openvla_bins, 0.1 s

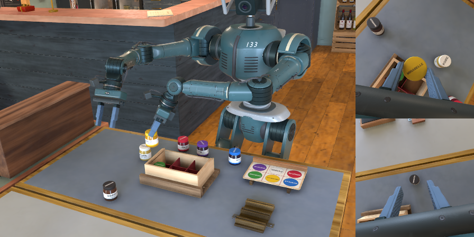R -258 18 1403, -16 98 -7, -90 -12 41, 50. L -97 47 1529, -45 80 39, 9 -39 92, 46. Base. Camera 840, -5 -92 -40

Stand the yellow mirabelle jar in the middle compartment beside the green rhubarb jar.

128 128 128 128 128 128 116 142 137 118 127 113 122 80 128 128 128
